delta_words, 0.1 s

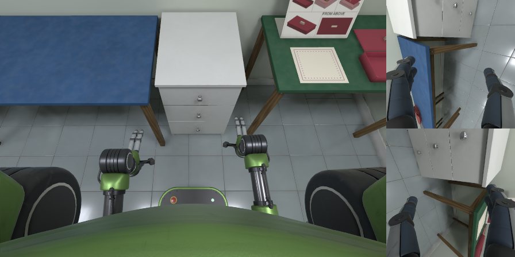R 208 805 331, 0 65 76, 1 -76 65, 126, tips 0 -75 145, 12 74 147, -12 74 147. L -222 739 234, 0 72 69, -1 69 -72, 126, tips 0 75 145, 12 -74 146, -12 -74 146. Base. Head 0 66. Camera 1610, 0 91 41, 100 0 0

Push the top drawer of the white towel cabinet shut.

R right 7 up 13 near 19 tipnear 1t500500500i500500500m500501500 L right 0t500500500i500500500m500500500 B500500500 E499500
